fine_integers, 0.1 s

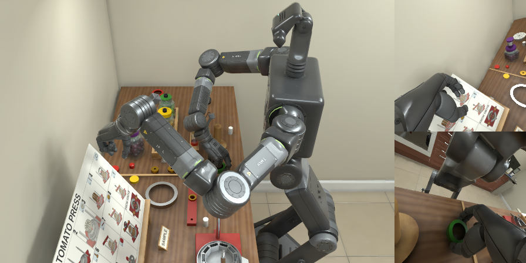R 231 -26 18, -1 0 -100, -92 40 0, 52, tips 15 14 124, 24 80 125, 6 81 125, -10 41 61, -21 40 55. L 499 350 387, 0 0 -100, -94 34 0, 26, tips 14 -26 124, 24 -67 125, 6 -67 125, -10 -40 66, -22 -39 60. Base. Camera 132 1196 1191, 12 -77 -63, -99 -15 0
23135,-2611,1782,17211,-26199,-4,5183,1512,1364,12441,2360,8012,12549,556,8081,12519,-998,4054,6080,-2079,3993,5470,49852,34971,38734,18048,-25679,-34,2568,1444,-2638,12422,2371,-6692,12540,623,-6720,12524,-1016,-3988,6588,-2156,-3868,5951,0,0,0

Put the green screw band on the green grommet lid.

23390,-2884,4298,16994,-26366,-125,3732,1750,4661,11629,2199,6263,12258,534,6324,12109,-1002,4060,5865,-2025,3995,5423,49850,34962,38745,18051,-25685,-42,2618,1457,-2625,12424,2369,-6698,12538,624,-6714,12527,-1022,-3978,6587,-2131,-3868,5950,2,0,3
